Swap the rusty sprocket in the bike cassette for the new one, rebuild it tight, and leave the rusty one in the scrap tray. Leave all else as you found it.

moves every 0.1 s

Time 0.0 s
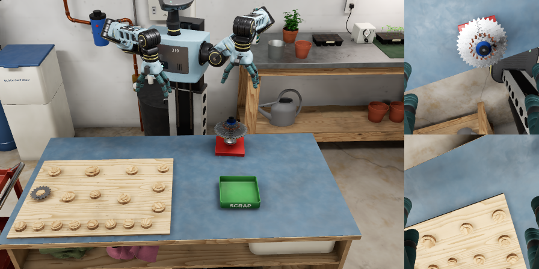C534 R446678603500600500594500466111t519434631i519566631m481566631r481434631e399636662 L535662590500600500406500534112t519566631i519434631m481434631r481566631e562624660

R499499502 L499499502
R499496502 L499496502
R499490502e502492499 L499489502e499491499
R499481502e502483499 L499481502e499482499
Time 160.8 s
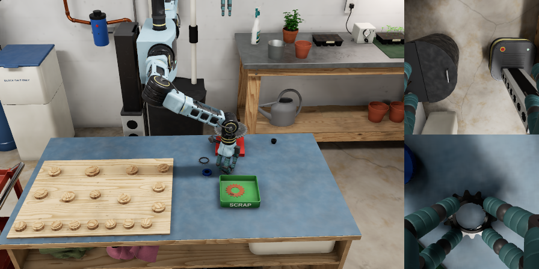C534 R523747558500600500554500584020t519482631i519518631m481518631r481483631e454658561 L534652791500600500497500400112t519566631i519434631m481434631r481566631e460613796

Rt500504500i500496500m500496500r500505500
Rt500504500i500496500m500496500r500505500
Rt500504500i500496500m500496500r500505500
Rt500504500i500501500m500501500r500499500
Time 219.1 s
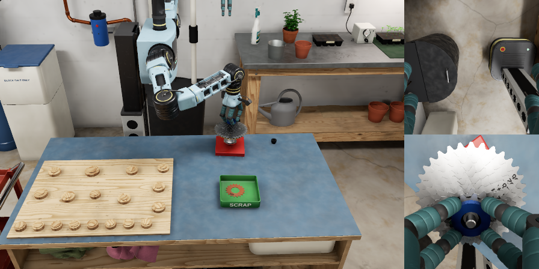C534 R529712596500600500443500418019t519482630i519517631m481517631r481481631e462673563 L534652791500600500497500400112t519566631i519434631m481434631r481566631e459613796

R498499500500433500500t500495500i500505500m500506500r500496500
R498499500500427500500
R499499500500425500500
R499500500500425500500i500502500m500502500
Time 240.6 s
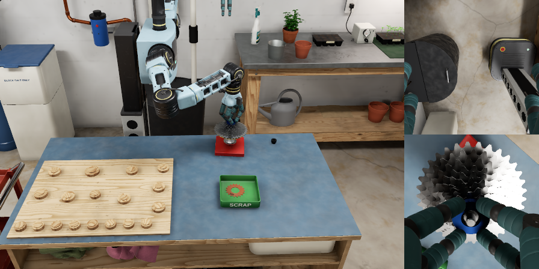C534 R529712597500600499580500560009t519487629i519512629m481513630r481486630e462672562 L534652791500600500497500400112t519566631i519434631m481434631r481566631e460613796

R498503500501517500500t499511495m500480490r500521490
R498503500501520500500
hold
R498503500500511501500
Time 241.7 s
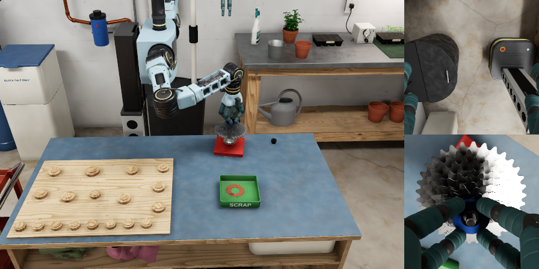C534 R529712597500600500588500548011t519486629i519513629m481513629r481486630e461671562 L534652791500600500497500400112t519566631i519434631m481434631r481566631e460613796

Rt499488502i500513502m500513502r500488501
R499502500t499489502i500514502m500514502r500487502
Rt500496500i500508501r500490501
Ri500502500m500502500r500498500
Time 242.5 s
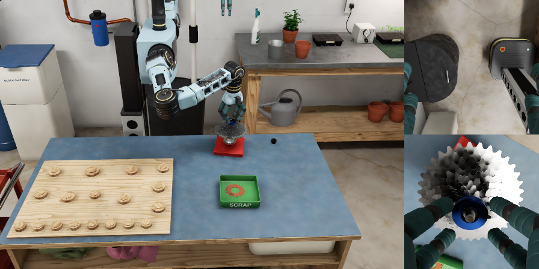C534 R529709597500600500589500545033t519475631i519525631m481525631r481475631e463672563 L534652791500600500497500400112t519566631i519434631m481434631r481566631e460613796

R532484506500486500500e539517514
R547494510500478500500e551513520
R556506512500472499500e551506522
R558519512499468499500e547505524
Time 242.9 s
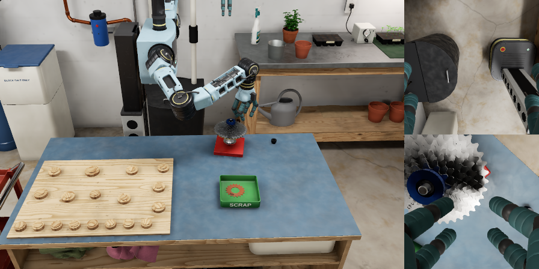C534 R545708599499600501575500566033t519475631i519525631m481525631r481475631e477677568 L535652791500600500497500400112t519566631i519434631m481434631r481566631e460613796

R556528511499467499500e542506526
R553535510499467498500
R551539509500467498500
R550542509500467498500
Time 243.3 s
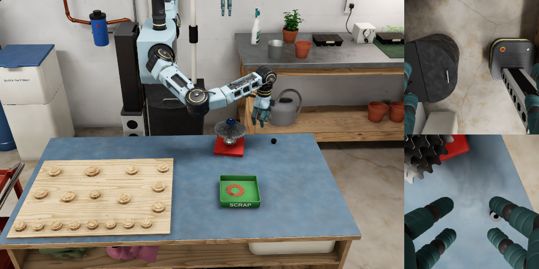C534 R564720602499600501544500590033t519475631i519525631m481525631r481475631e492680578 L534652791500600500497500400112t519566631i519434631m481434631r481566631e459613797

R550543509500467498500
R548541509499468498500
R545538508499471498500
R535530506499477498500
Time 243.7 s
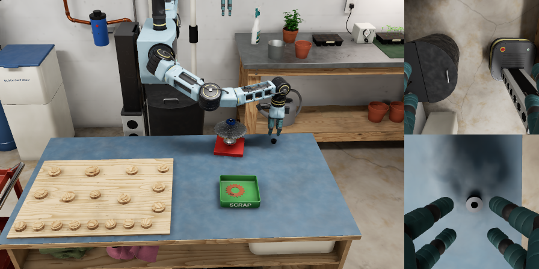C534 R581733605499600501509499600033t519475631i519525631m481525631r481475631e504681591 L535652791500600500497500400112t519566631i519434631m481434631r481566631e459613797

R523521504499484498500
R512512502499491498500
hold
R501502499500498499500
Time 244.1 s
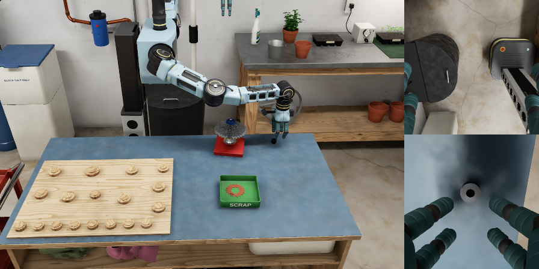C534 R586737606500600500498500600033t519475631i519525631m481525631r481475631e509681599 L534652791500600500497500400112t519566631i519434631m481434631r481566631e459613797

R499501499
hold
hold
hold
R498507499t500505500i500495500m500495500r500505500
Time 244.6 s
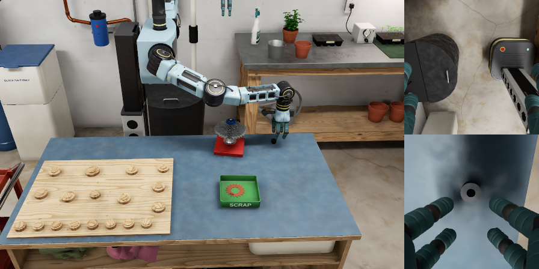C534 R586738606500600500498500600033t519475631i519525631m481525631r481475631e509681599 L534652791500600500497500400112t519566631i519434631m481434631r481566631e459613797

R498515499500501500500
R498517499t500505500i500495500m500495500r500505500
R499514500t500505500i500495500m500495500r500505500
R499508500t500505500i500495500m500495500r500505500
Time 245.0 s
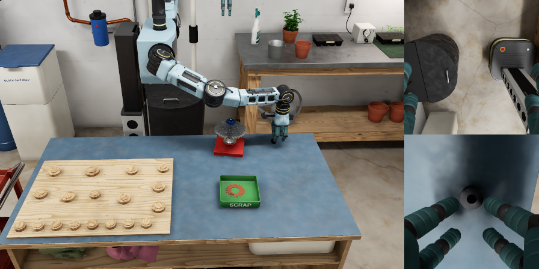C534 R586743606500600500498500600021t519481631i519519631m481519631r481481631e509682600 L534652791500600500497500400112t519566631i519434631m481434631r481566631e459613797

Rt500505500i500495500m500495500r500505500
R498501500t500505500i500495500m500495500r500505500
Rt500505500i500495500m500495500r500505500
Rt500505500i500495500m500495500r500505500
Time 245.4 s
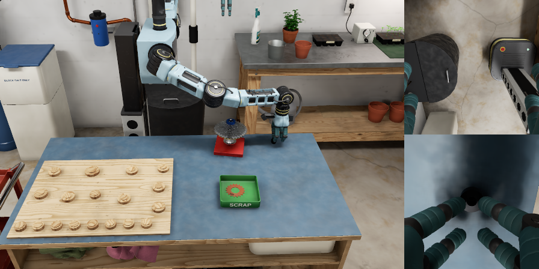C534 R585744606500600500498500600010t519487631i519514631m481513631r481487631e509683600 L534652791500600500497500400112t519566631i519434631m481434631r481566631e459613797

Rt500505500i500494500m500495500r500505500
Rt500501500i500494500m500495500r500505500
Rt500500499i500499499m500495500r500505500
Rt500503498i500496498m500499499r500501499
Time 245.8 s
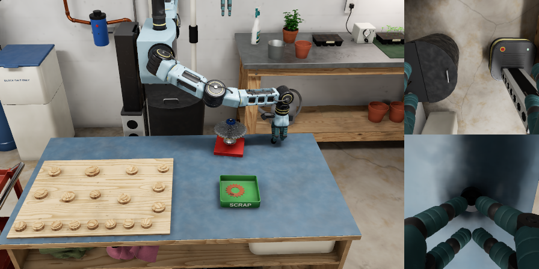C534 R585743606500600500498500600006t519488632i519511632m481508631r481493631e509683600 L534652792500600500497500400112t519566631i519434631m481434631r481566631e459613797

Rt500509496i500488494m500491495r500509495
R499500499t500515494i500479490m500483490r500517490
Rt500518491i500474486m500479487r500521487
Rm500480488r500520488
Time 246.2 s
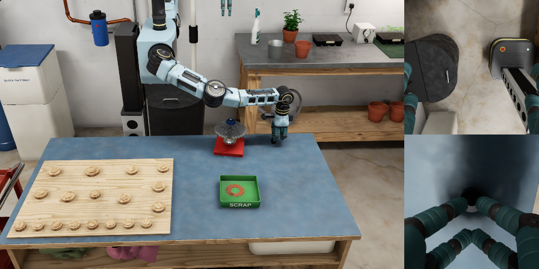C534 R585743606500600500499500600006t518489631i519512632m481505629r481495629e509683600 L534652791500600500497500400112t519566631i519434631m481434631r481566631e459613797

hold
Rt500516493i500476488m500483491r500517491
R499499499t500515494i500478489m500485492r500515492
Rt501513494i500480490m500486493r500513493
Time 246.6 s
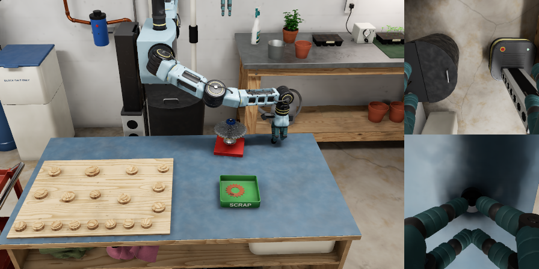C534 R585743606500600500498500600006t518489631i519512632m481505629r481495629e509683600 L534652791500600500497500400112t519566631i519434631m481434631r481566631e459613797

R499497500t501513495i500481491m500487494r500512494
R499495500t501512495i500482492m500488494
R498493500r500511495
R498492500t500511495m500489495
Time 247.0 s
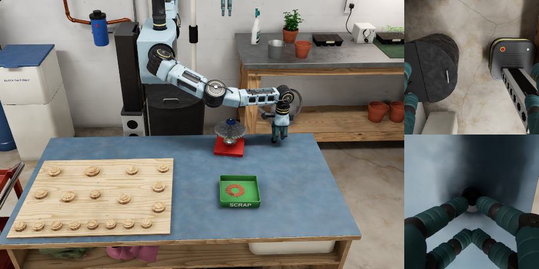C534 R586742606500600500498500600006t519490631i519512632m481506630r481494630e509682600 L534652791500600500497500400112t519566631i519434631m481434631r481566631e459613797

R498491499i500483492
R499492499r500510495
hold
R499497500i500483493m500490495
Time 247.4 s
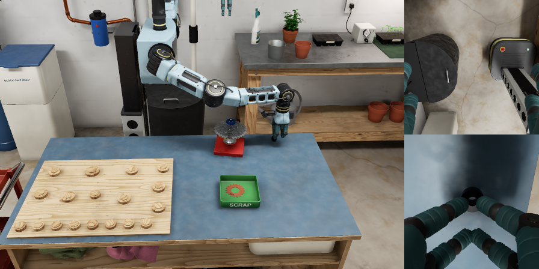C534 R586740606500600500498500600006t518490631i519512632m481506630r481494630e509682599 L534652791500600500497500400112t519566631i519434631m481434631r481566631e459613797

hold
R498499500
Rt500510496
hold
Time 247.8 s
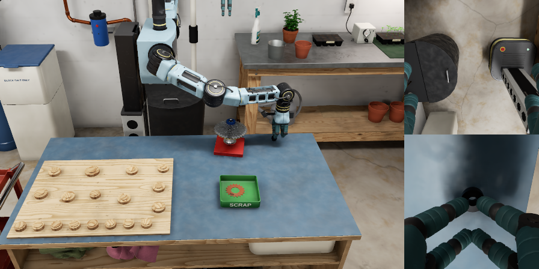C534 R586740606500600500498500600006t518490631i519512632m481506630r481494630e509682599 L534652791500600500497500400112t519566631i519434631m481434631r481566631e459613797

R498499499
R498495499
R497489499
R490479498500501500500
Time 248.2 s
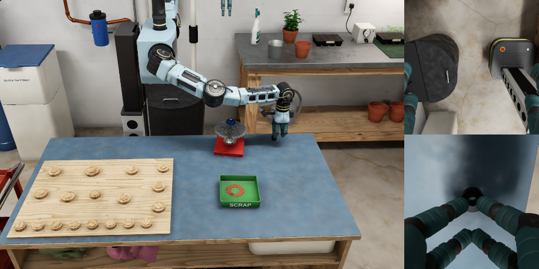C534 R585738606500600500498500600006t518490631i519512632m481506630r481494630e509681598 L534652791500600500497500400112t519566631i519434631m481434631r481566631e459613797

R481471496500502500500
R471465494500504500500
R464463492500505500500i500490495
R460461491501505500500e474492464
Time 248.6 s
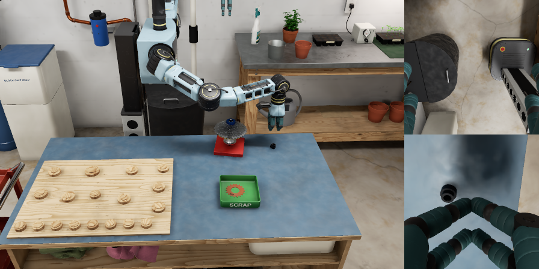C534 R578727604501600500502500600000t518494630i519506630m481506630r481494630e502681589 L534652791500600500497500400112t519566631i519434631m481434631r481566631e459613797

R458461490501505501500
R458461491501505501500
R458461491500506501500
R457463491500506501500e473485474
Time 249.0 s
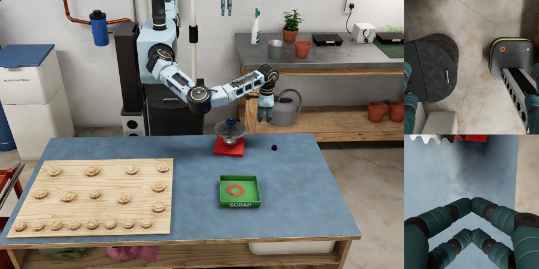C534 R564714602501600500508500600000t518494630i519506630m481506630r481494630e492677577 L534652791500600500497500400112t519566631i519434631m481434631r481566631e459613797

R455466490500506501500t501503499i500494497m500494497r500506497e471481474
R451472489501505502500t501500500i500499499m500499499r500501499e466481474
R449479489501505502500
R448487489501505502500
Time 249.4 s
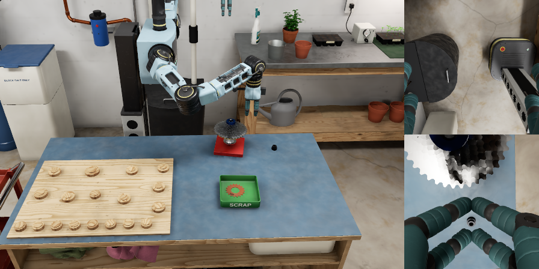C534 R548704598501600500515500599000t519493630i519507630m481507630r481493630e480671568 L534652791500600500497500400112t519566631i519434631m481434631r481566631e459613796

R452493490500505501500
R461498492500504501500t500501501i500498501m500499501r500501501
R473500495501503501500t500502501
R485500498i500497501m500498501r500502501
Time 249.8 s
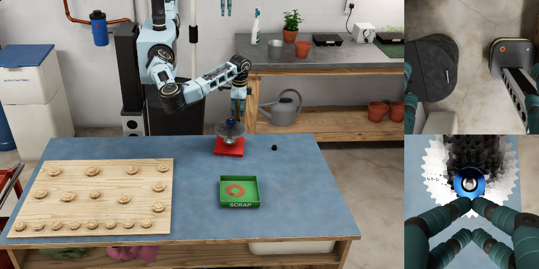C534 R534703596501600499520500598000t519493631i519507631m481507631r481493631e467666563 L534652791500600500497500400112t519566631i519434631m481434631r481566631e460613796

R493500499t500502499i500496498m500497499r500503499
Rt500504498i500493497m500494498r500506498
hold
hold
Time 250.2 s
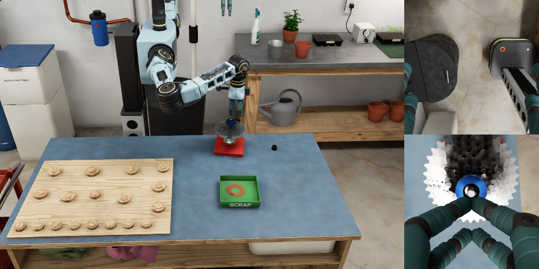C534 R533703596500600500520500598000t519494631i519506631m481506631r481494631e466665563 L534652791500600500497500400112t519566631i519434631m481434631r481566631e460613796

hold
R507501500500508500500t500502499i500496498m500496498r500503498
R517504501500519500500t500492501i500507500m500507500r500493500
R531509502500534500500t500479501i500520501m500520501r500480501
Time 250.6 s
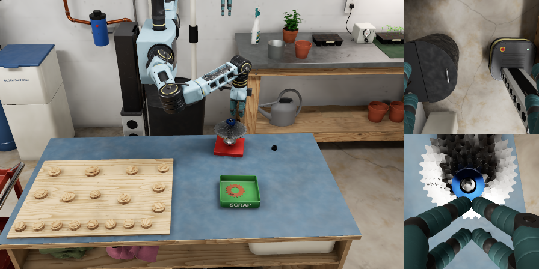C534 R536704596500600500533500594004t519490631i519509631m481509631r481490631e468667563 L534652791500600500497500400112t519566631i519434631m481434631r481566631e460613796

R543515502500547500500t500474500i500526500m500526500r500475500
R550520503500556500500
R552524503499561499500t500491499i500511499r500489499
R551528503499562499500
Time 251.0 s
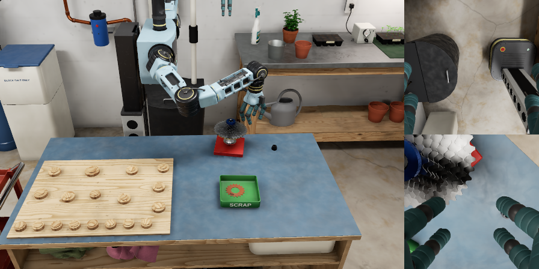C534 R553711596499600501583500555049t519467631i519532631m481532631r481468631e482674570 L535652791500600500497500400112t519566631i519434631m481434631r481566631e460613796

R549532503499562499500
R547534502499562499500
R546535502499562499500e534510532
R545535502499561499500
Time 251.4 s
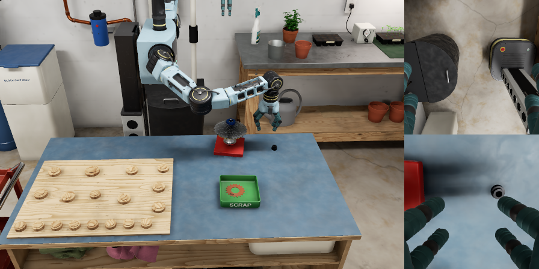C534 R570722596499600501599502485050t519467631i519533631m481533631r481467631e495679580 L534652791500600500497500400112t519566631i519434631m481434631r481566631e459613796

R542533502499557498500
R533526502499545498500
R523519502499532498500
R512510501499518498500
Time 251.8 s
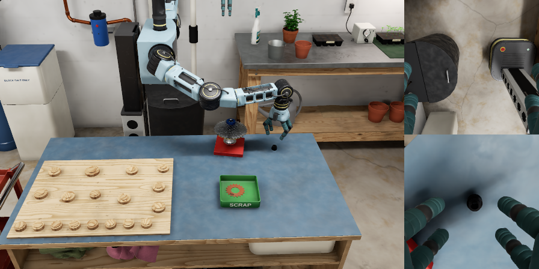C534 R581731597499600501579501439050t519467631i519533631m481533631r481467631e504680591 L535652791500600500497500400112t519566631i519434631m481434631r481566631e459613796

hold
hold
hold
hold
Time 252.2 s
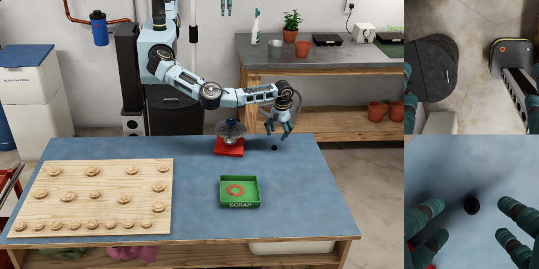C534 R582732597500600500577500436050t519467631i519533631m481533631r481467631e505681592 L534652791500600500497500400112t519566631i519434631m481434631r481566631e459613796

R499501499505500496500t500501500i500499500m500499500r500501500
R498502498511500491500t500504499i500493499m500493499r500506499
R497503497515500488500t499500500i500499500m500499500r500501500
R497503497516500487500t500504499i500494499m500494499r500506499
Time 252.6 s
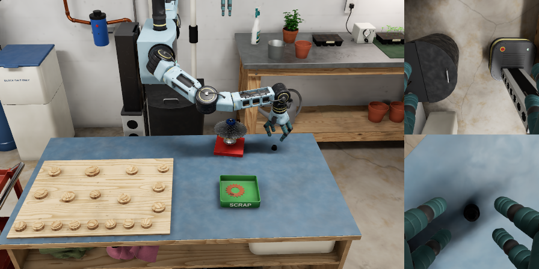C534 R582733597510599512577500436045t518468631i519530631m481530631r481470631e501683588 L534652791500600500497500400112t519566631i519434631m481434631r481566631e459613796

R497503497517500487500t500500501i500501500m500501500r500499500
R497503497517500487500
R497504497517500487500
R497504497516500487500
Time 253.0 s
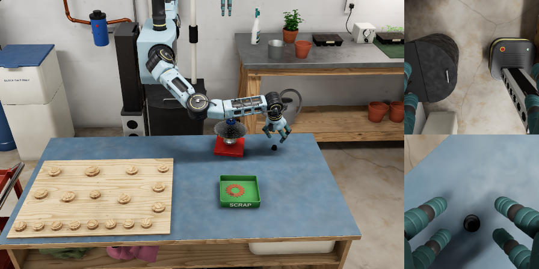C534 R582734597525592530577500436045t519469631i519530631m481530631r481470631e492687581 L534652791500600500497500400112t519566631i519434631m481434631r481566631e459613796

R497504497516500486500
R497504497516500486500
R496505497516501487500
R496505497517500487500
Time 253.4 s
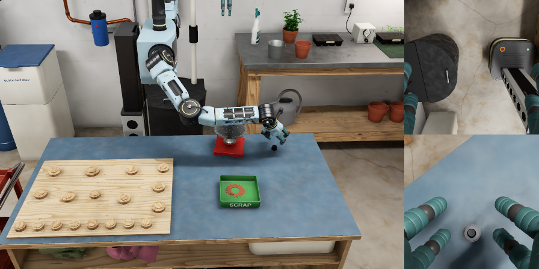C534 R581736596539580546577500436045t519469631i519530631m481531631r481470631e484691577 L534652791500600500497500400112t519566631i519434631m481434631r481566631e459613796

R497505497517500487500
R497506497516500487500
R497506497516500486500
R496507497516501486500
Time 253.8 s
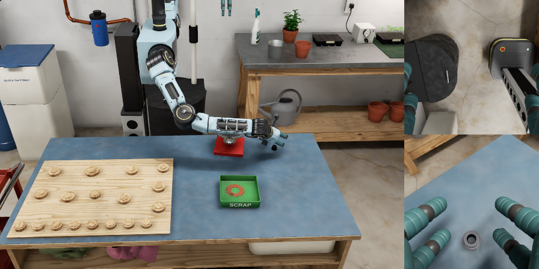C534 R581737595550562560577500436045t519469631i519530631m481531631r481470631e479696577 L534652791500600500497500400112t519566631i519434631m481434631r481566631e459613796

R496507497516501487500
R497507497515500488500
R498504498511500491500
hold
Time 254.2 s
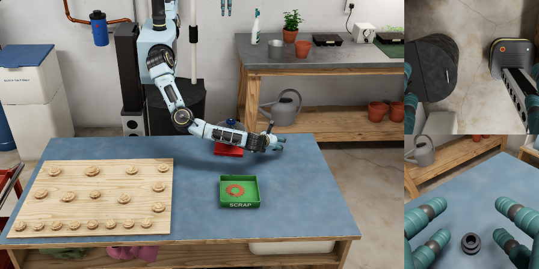C534 R580739594557545569577500436045t519469631i519530631m481531631r481470631e477702580 L534652791500600500497500400112t519566631i519434631m481434631r481566631e459613796

R499500500
hold
hold
hold
R498506500t500512499i500489500m500489500r500511500
